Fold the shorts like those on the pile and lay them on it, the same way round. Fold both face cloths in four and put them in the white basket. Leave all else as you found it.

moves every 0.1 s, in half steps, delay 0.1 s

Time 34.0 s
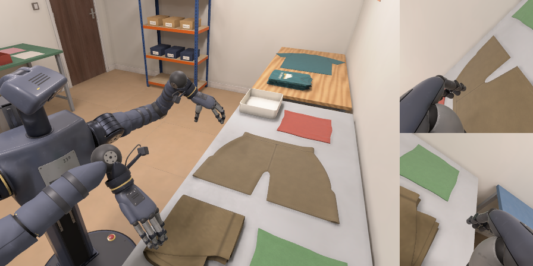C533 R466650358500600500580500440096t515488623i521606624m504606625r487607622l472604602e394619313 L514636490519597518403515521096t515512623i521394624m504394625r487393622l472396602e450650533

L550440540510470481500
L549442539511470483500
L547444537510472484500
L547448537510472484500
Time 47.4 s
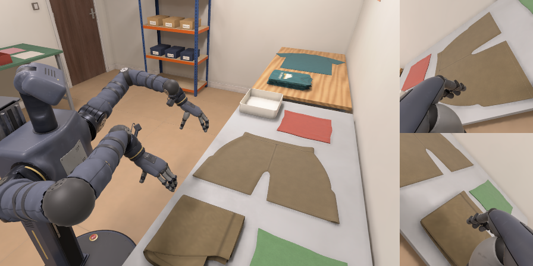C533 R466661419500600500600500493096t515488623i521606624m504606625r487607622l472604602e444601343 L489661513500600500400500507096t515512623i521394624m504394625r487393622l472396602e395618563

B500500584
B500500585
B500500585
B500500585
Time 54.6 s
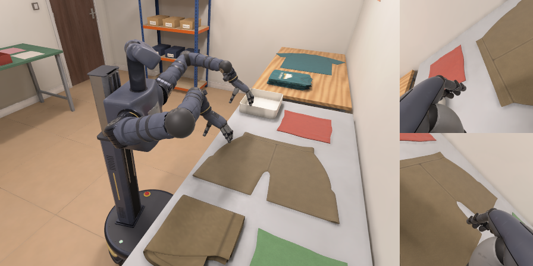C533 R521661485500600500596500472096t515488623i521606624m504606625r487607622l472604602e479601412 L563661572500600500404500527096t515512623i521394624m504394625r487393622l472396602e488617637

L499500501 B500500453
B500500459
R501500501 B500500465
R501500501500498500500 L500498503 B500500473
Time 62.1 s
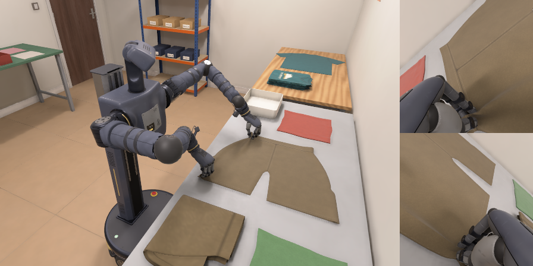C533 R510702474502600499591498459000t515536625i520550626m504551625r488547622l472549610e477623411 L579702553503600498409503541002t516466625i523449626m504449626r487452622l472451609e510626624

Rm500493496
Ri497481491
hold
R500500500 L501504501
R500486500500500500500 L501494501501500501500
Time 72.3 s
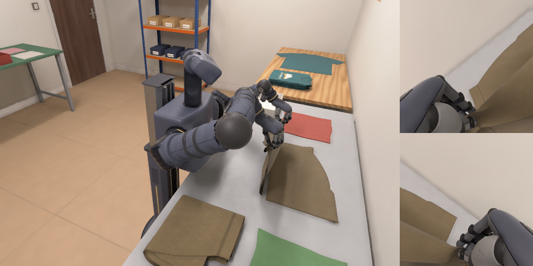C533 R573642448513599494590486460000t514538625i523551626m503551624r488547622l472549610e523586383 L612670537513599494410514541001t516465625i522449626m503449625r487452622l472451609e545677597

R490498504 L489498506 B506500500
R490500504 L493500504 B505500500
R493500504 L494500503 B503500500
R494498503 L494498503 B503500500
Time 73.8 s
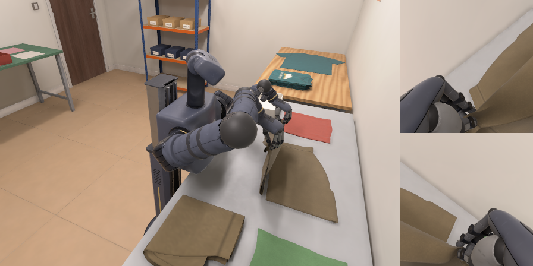C533 R574641447511599495591488459000t514538625i523551626m503551625r488547622l472549610e525587382 L613669537511599495409512541001t516465625i522449626m503449625r487452622l472451609e548676596

R569508464507500518500 L536498482507500518500
R576514462509500517500 L544506481509500517500
R576520465509500517500 L544510481509500517500
R574524466507500515500e523534494 L542512482506500517500
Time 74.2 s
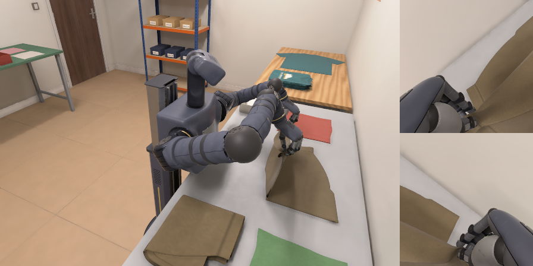C533 R589644440497600501591503459000t514538625i523551626m503551625r488547622l472549610e529595378 L621670533497600502409497541001t516465625i522449626m503450625r487452622l472451609e558659599

R572532466507500515500e524532501 L541516481506500517500
R570536468507500515500 L541520481507500515500
R566540469509500517500 L539522482507500515500
R563544469509500517500 L538524484507500515500
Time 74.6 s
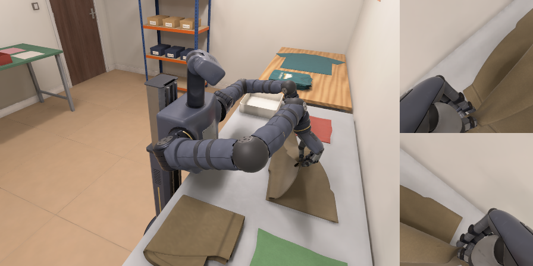C533 R604652433484598507590518460000t514538625i523551626m503551625r488547622l472549610e536604379 L629674529484599507410483541001t516465625i522449626m503450625r487452622l472451609e567639598

R560550472507500515500 L535528484507500515500
R555550475506500514500 L531528485507500515500
R532532484503500508500 L520518491504500510500
R511510494501500501500
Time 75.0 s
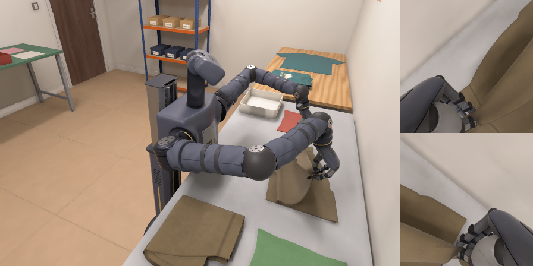C533 R615662428473596511587529461000t514538625i523550626m503551625r488547622l472549610e542612382 L636680527474596513413471539001t516465625i522449626m503450625r487453621l472451609e574621591

hold
R496496501
hold
hold
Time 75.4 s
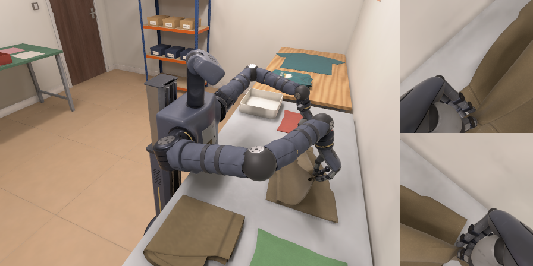C533 R615661428474596512588529461000t514538625i523550626m503551625r488547622l472549610e542612382 L635679527474596512413471539001t516465625i522449626m503450625r487453621l472451609e574621592

hold
R500498500 L500500500
hold
hold
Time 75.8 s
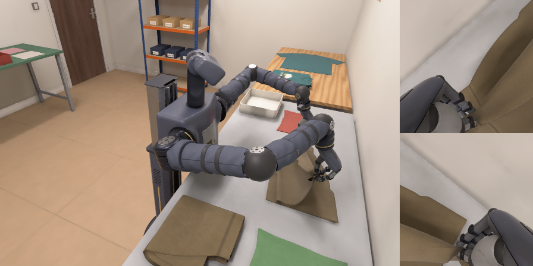C533 R615661428474596512588529461000t514538625i523550626m503551625r488547622l472549610e542612382 L636680527474596512413471539001t516465625i522449626m503450625r487453621l472451609e574621591

hold
R520526488503500508500 L511514494503500508500
R539552480507500515500 L524528490506500514500
R546566478509500517500e532542531 L529536487507500515500
R542564480507500515500e529540533 L525536488507500515500
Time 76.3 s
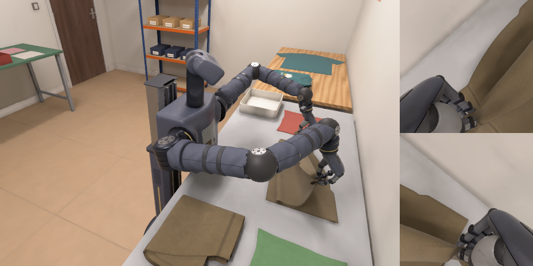C533 R620668425467593515585536462000t514538625i523550626m503551625r488547622l472549610e547619386 L639683526468593515415464538001t516465625i522449626m503450625r487453621l472451609e580614584

R532560484506500514500e527544535 L518534493507500515500
R525560488504500513500e527546538 L515534496506500514500
R521556490503500508500e516534529 L513532496
R517550491e509530517 L510528496
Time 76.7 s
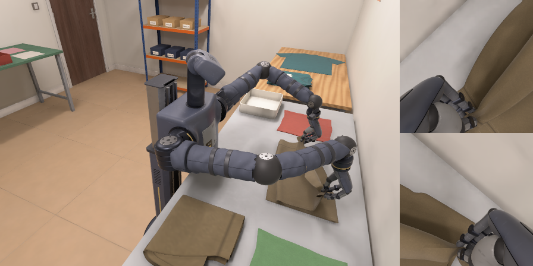C533 R627682422457588519581547464000t514538625i523550626m503551625r488547622l472549610e552627394 L642691524457588519419453536001t516465625i522449626m503450625r487453621l472451609e588612575

R511542494e502526507 L506522497
R507536496e504520507 L504518499
R504522496
L500504500
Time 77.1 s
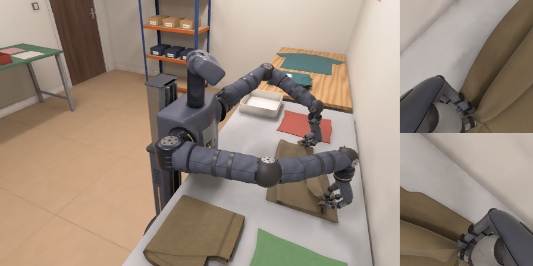C533 R629691421456588519580548464000t514538625i523550626m503551625r488547622l472549610e553632396 L644696524457588519419453536001t516465625i522449626m503450625r487453621l472451609e589613574

hold
hold
hold
hold
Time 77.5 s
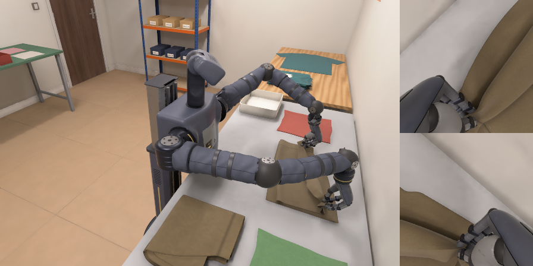C533 R629691421457588519580547464000t514538625i523550626m503551625r488547622l472549610e553632396 L644696523458589519419454536001t516465625i522449626m503450625r487453621l472451609e589613574

hold
R497498500 L499498501
hold
hold
hold
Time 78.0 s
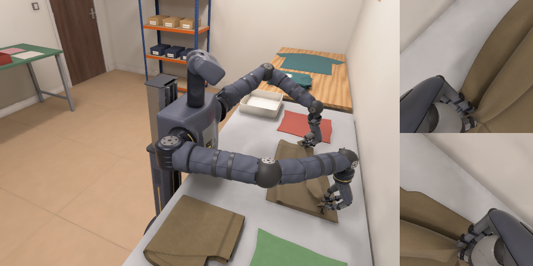C533 R629691421457588519580547464000t514538625i523550626m503551625r488547622l472549610e553632395 L644696524458589519419454536001t516465625i522449626m503450625r487453621l472451609e589613574

hold
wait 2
R494506500 L494502506
R489512500 L489504509
R486514500 L487506510
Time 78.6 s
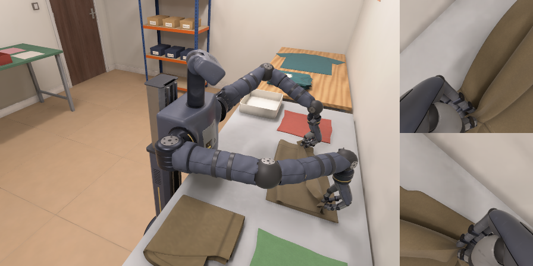C533 R628692421457588519581547464000t514538625i523550626m503551625r488547622l472549610e553632394 L643696525458589519419454536001t516465625i522449626m503450625r487453621l472451609e588613575

R486514500 L487506510
R490516502500500497500 L492506506499500499500
R496518501497500494500 L497506503499500496500
R499520499497500494500 L499506501497500494500
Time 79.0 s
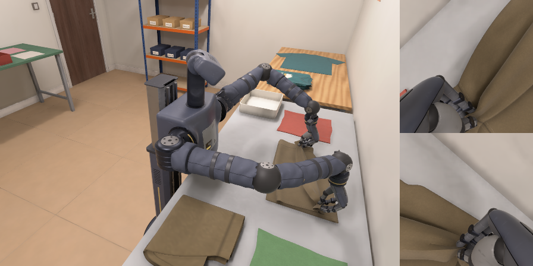C533 R626696422459589518581545464000t514538625i523550626m503551625r488547622l472549610e551633390 L641698526459589518418455537001t516465625i522449626m503450625r487453621l472451609e587614578

R499518499497500494500 L499506501497500494500
R499510499499500496500
R500504500
hold
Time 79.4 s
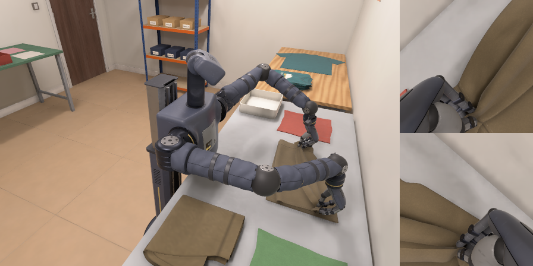C533 R626698421461591517583542463000t514538625i523550626m503551625r488547622l472549610e551634389 L641699526461591517417458537001t516465625i522449626m503450625r487453621l472451609e586615579

hold
hold
R500498500500500497500t505531486i496484493m501493497r500501500l500501500 L500500500500500497500t503467485i497519492m502508496r500499500l500499500
R501498499497500494500t503517493i498495497m501501499r499507500l499505500 L501500499498500493500t501480492i498507496m501499498r499492501l499494501
R503500497496500493500t501497499i499509500m501511500r500515500l498518501 L503500500497500492500t499500498i499491500m501487500r500487501l499484501
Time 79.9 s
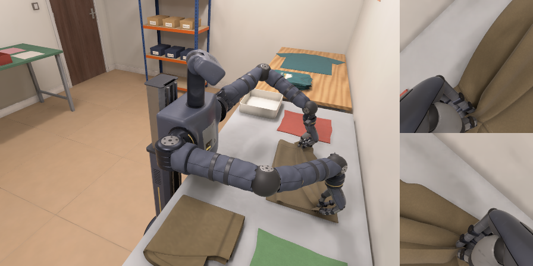C533 R626698421463591517584540463000t514538625i524550626m503552625r487549622l472551610e550634388 L641699526463592517416460537001t516464625i521448626m503449625r487450622l472449609e585615580

R504500499496500493500t501486500i498517500m501513500r500518501l500519500 L503500500496500493500t499511500i500489499r500485500l500483500
R508500494496500490500t502484500i499516500m500514500r501511500l501515499 L508500497496500490500t498514500i500485499m501486500r501490500l501484499
R511502494494500486500i498512500r500508499l501506499 L513500493494500486500t499512500i500488499r501492499l501492499
R513502493494500483500t500496500i499504499m500504500l501503499 L513498493493500485500t500504500i500494500m500495500r500494500l501496500
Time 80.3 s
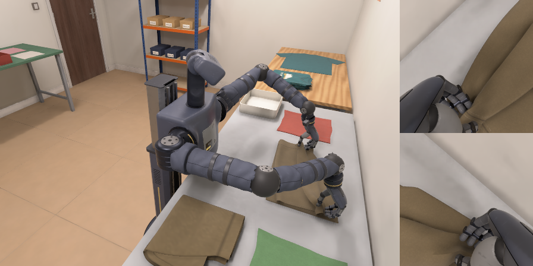C533 R628699420470595513586532461028t515525624i522568626m504568625r488566622l472570609e549633387 L643699525471595513413468538028t515475624i521432625m504432625r488435622l472430609e584617582

R513502493493500482500i499501500 L513498493491500483500t501500500
R513502496493500482500t500501500 L514500494493500482500t500499500i500501500
R514502494493500485500e496488496 L515502493494500483500t500499500i500501500
R520502491494500489500t500501500 L521500490493500487500
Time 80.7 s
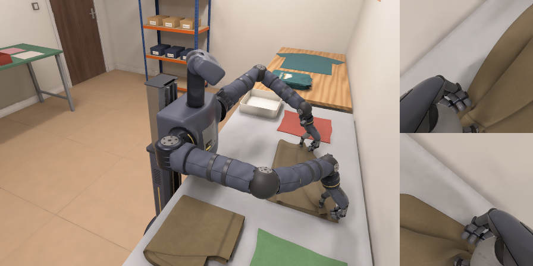C533 R632699419483598508590519460030t515524624i521569626m504569625r487569621l473571609e548632385 L647699523483598508410481540030t515476624i521431625m504431625r487431622l473429609e582619584

R527500490496500490500 L528500485494500492500
R531500488497500492500 L532500484497500492500
R532500487497500492500 L531500483497500492500
R531500488497500492500 L531498483497500492500
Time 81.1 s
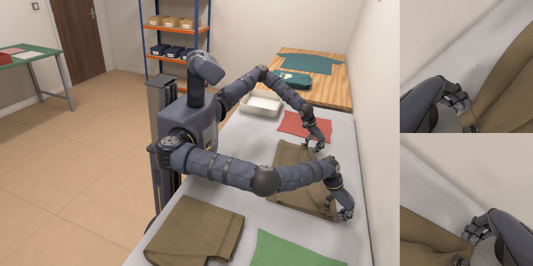C533 R638699416489599505591512460029t515525624i521569626m504569625r487569621l473571609e550633388 L654699520489599505409488540029t515475624i521431625m504431625r487431622l473429609e585617581

R530500490497500492500 L532498484497500492500
R530500490497500492500 L532500484496500493500
R528496488496500493500 L529496484496500493500
R518478493496500493500 L521478490497500492500
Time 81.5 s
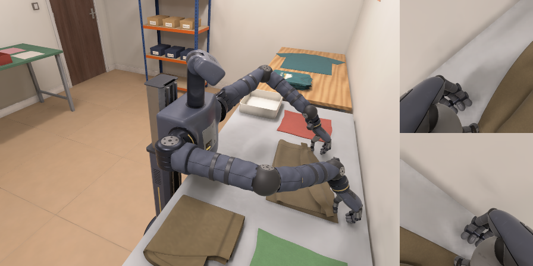C533 R645699413494600502591506460029t515525624i521569626m504569625r487569621l473571609e551635391 L661699516494600502409494541029t515475624i521431625m504431625r487431622l473429609e589616576

R506458500498500493500 L514458494497500492500
R497446500498500493500 L508448497497500494500
R497450500497500494500e493466493 L507452496497500494500
R499472499 L506470497
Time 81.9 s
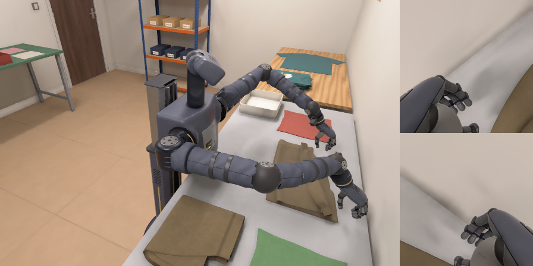C533 R646689413499600501591501460029t515525624i521569626m504569625r487569621l473571609e550629389 L663689515500600500409500541029t515475624i521431625m504431625r487431622l473429609e587614578

R500492500499500499500
hold
hold
R473492519500490500500 L473492493500506500500
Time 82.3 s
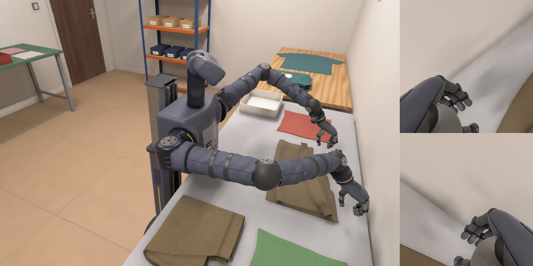C533 R646688413500600500591500460029t515525624i521569626m504569625r487569621l473571609e550628389 L664688515500600500409500541029t515475624i521431625m504431625r487431622l473429609e587614578

R448486542500478500500 L446486490500512500500e475514534
R437480551500472500500 L433480488500514500500
R437482551500472500500 L435482487500514500500
R441492552501470501500 L435492481500514500500
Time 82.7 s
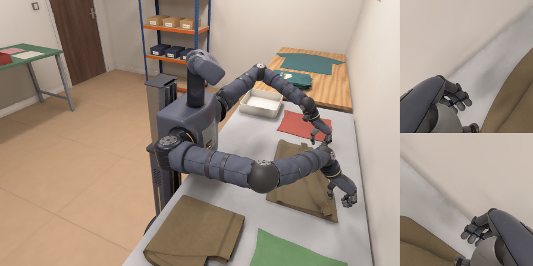C533 R634685423501600499597499477029t515525624i521569626m504569625r487569621l473571609e545624381 L651685512500600500413500549029t515475624i521431625m504431625r487431622l473429609e581617585

R443500553501470501500e483488478 L432502476500514500500
R441504555501470501500e486488483 L429504473500516500500
R440504556500468500500e487492485 L429504473500516500500
R440504556500468500500e490496487 L429504473501516501500
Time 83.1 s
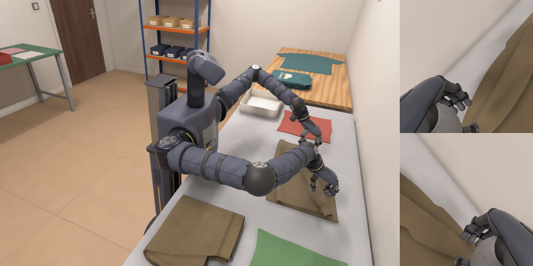C533 R621685435501600500600499500029t515525624i521569626m504569625r487569621l473571609e542622377 L636685507501600500419501559029t515475624i521431625m504431625r487431622l473429609e576622590

R444504552501470501500 L432506473500514503500
R457512539501474501500 L444512477499512501500
R468520525501480501500 L456518482500510500500
R475524517500482500500 L462524485501510501500
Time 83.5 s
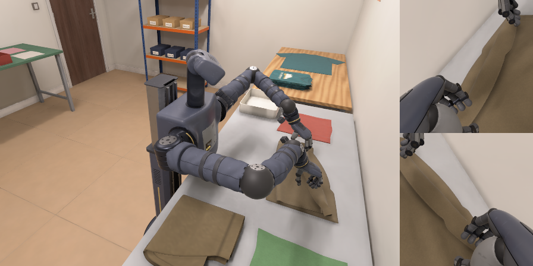C533 R611688444500600500598500519029t515525624i521569626m504569625r487569621l473571609e540623375 L624688502501600500425501566029t515475624i521431625m504431625r487431622l473429609e575624591

R479522516500482500500 L466522486499510501500
R486512509 L477512492
L491504497500502500500
R500500500
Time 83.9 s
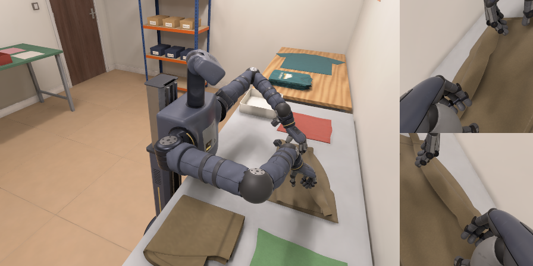C533 R608690446501600500596499527029t515525624i521569626m504569625r487569621l473571609e540625374 L619691500500600500428500570029t515475624i521431625m504431625r487431622l473429609e575625592

hold
hold
hold
R500514500 L500514500
R501530499 L503528500499500499500
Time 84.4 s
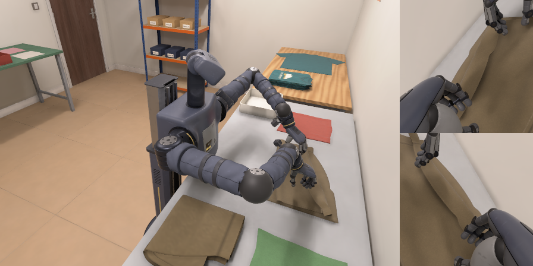C533 R609691446501600500596499527029t515525624i521569626m504569625r487569621l473571609e540625374 L619691500500600500428500570029t515475624i521431625m504431625r487431622l473429609e576624591

R503536497501500499500 L503536500
R504534499e501516499 L503534500499500499500
R504526499 L506526500
R507516498 L508516500499500499500
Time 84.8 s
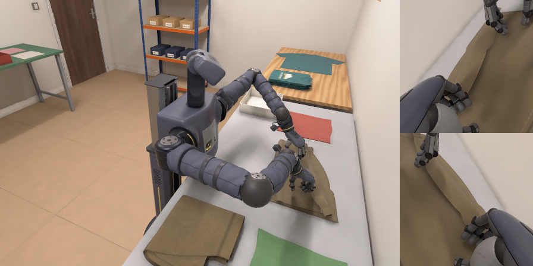C533 R609698446501600501596499527029t515525624i521569626m504569625r487569621l473571609e541629374 L620698500501600499428502570029t515475624i521431625m504431625r487431622l473429609e577625590

R510512498 L510512498
R511512497 L511512497499500499500
R517508497 L517506497
R524502495 L524500495
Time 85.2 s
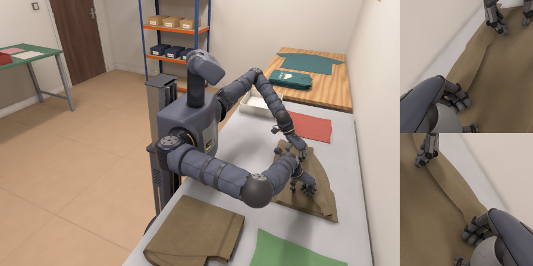C533 R612701445501600501596499527029t515525624i521569626m504569625r487569621l473571609e542631375 L622701500502600498428503570029t515475624i521431625m504431625r487431622l473429609e579624588

R527498495 L527500495
R528500497 L530500495
R528500497 L528500497
R527500495 L527500495
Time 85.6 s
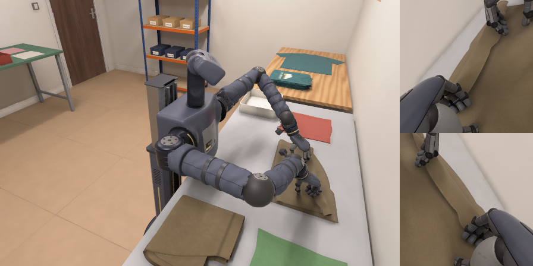C533 R618701444501600501596499527029t515525624i521569626m504569625r487569621l473571609e544632377 L628701499502600498428503570029t515475624i521431625m504431625r487431622l473429609e582620584

R527500495 L527500495
R528500494e510496515 L528498497
R530500495 L528498497
R528498497 L528500497
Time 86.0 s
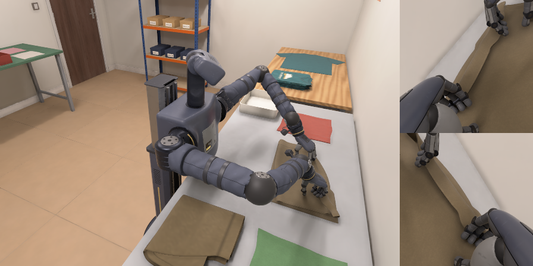C533 R624701443501600501596499527029t515525624i521569626m504569625r487569621l473571609e546632381 L634701498502600498428503570029t515475624i521431625m504431625r487431622l473429609e585618581

R527498495 L528500497
R528500494 L528500497
R530500495 L527500495
R525500497 L527500495
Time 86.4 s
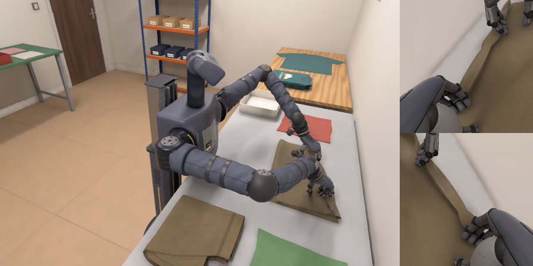C533 R630701442501600501596499527029t515525624i521569626m504569625r487569621l473571609e548634384 L640701497502600498428503570029t515475624i521431625m504431625r487431622l473429609e588615576

R516500498 L517500497
hold
hold
hold
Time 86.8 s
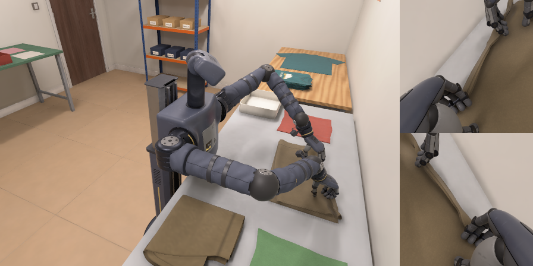C533 R633701442501600501596499527029t515525624i521569626m504569625r487569621l473571609e548634385 L643701496502600498428503570029t515475624i521431625m504431625r487431622l473429609e589615575

R513500496 L516500498
R527500492 L530500495
R532500492 L535500492
R531500494 L535500492e515504481
